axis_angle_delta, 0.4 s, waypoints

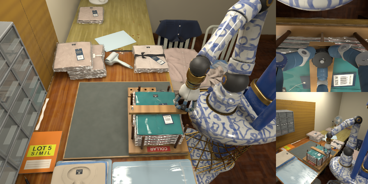R 292 45 164, 0 0 -100, 53 85 0, 25, tips 0 -19 146, 18 9 146, -19 12 146. Base. Camera 609 549 856, -12 -66 -74, -99 11 5

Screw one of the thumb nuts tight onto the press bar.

position: 0.1 0.0 0.0; rotation: -0.01 0.00 1.00 9.2; gripper: 2.9; thumb: 0.0 -0.3 0.0; index: 0.2 0.1 0.0; middle: -0.2 0.1 0.0
base: 0.0 0.0 0.0
